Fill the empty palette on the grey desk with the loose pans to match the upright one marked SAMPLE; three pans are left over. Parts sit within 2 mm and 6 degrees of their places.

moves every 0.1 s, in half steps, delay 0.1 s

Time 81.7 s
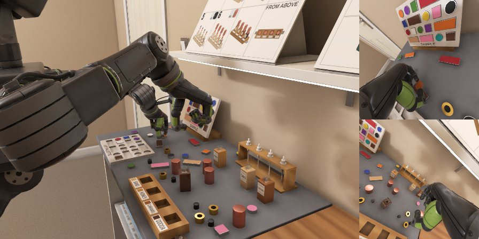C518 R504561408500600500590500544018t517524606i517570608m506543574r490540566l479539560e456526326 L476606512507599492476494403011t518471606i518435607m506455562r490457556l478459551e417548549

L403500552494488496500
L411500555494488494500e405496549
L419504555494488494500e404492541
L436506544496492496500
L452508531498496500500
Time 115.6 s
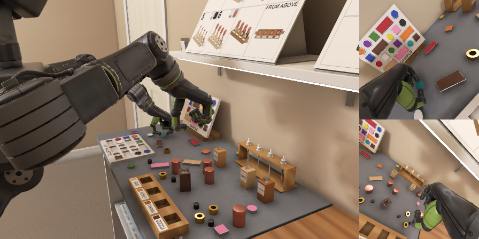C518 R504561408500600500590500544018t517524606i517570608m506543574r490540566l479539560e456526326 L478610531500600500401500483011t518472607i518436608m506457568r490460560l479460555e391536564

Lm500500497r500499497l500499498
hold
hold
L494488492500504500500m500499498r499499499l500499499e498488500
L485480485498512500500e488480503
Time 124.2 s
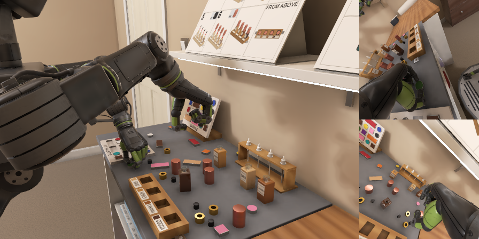C518 R504561408500600500590500544018t517524606i517570608m506543574r490540566l479539560e456526326 L455613464500600501436499577011t517472606i518436607m506456571r490460563l479460557e416538550

L498468502i501507498m500500497r500500497l500500498
L498478502m500500497l500500498
Lm500500497r500499497l500499498
hold
L498498500m500499498l500499498
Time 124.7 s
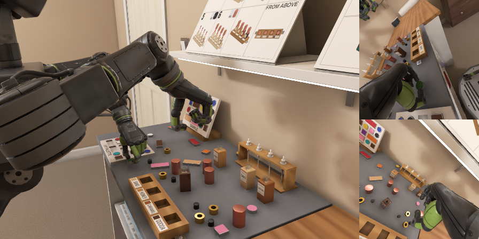C518 R504561408500600500590500544018t517524606i517570608m506543574r490540566l479539560e456526326 L455608464500600501436499577011t518472607i518436608m506456566r490460559l479459553e415534550

L496496502m500499498r500499498
L494486508500500502500
L489480521502500506500
L478484543503500510500t499495497r499498499e467464520
L470494566503500512500e448468533
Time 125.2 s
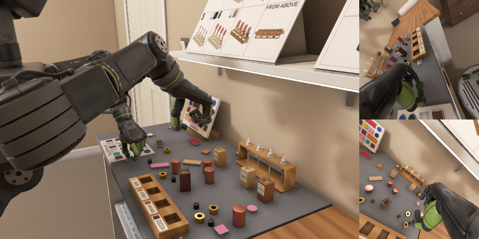C518 R504561408500600500590500544018t517524606i517570608m506543574r490540566l479539560e456526326 L454606466498600501436498577011t518472607i518436608m506455563r490458556l478458551e414531551

L465498582501500514500e432476538
L465498590501500516500
L465498592503500518500
L465498592505502518500
L467500586503502516500
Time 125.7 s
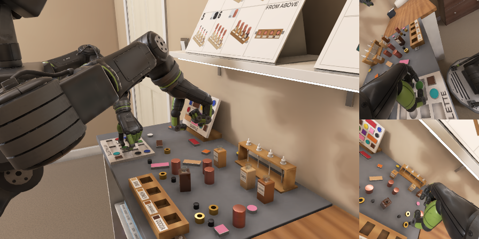C518 R504561408500600500590500544018t517524606i517570608m506543574r490540566l479539560e456526326 L444606487484599503437488577011t517472607i518436608m506455563r490457556l478458551e395527561

L470502578503500514500
L476506563503500512500e457506512
L481508547502500508500
L489510527
L495512510
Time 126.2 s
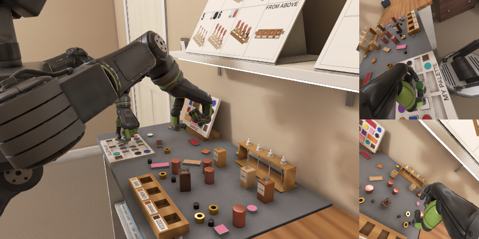C518 R504560408500600500590500544018t517524606i517570608m506543574r490540566l479539560e456526326 L437607506473596505439480577011t517472607i518436608m506455563r490457556l478458551e380529566

L498508502
hold
hold
hold
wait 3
L500502500498500498500
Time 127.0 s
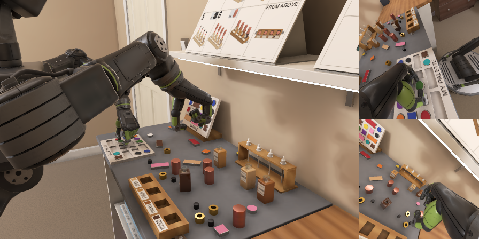C518 R504560408500600500590500544018t517524606i517570608m506543574r490540566l479539560e456526326 L436609507473596505440479577011t517472607i518436608m506455563r490457556l478458551e380530566

L500506500496500496500
L500508500
L500508500
L502506500
L504502502
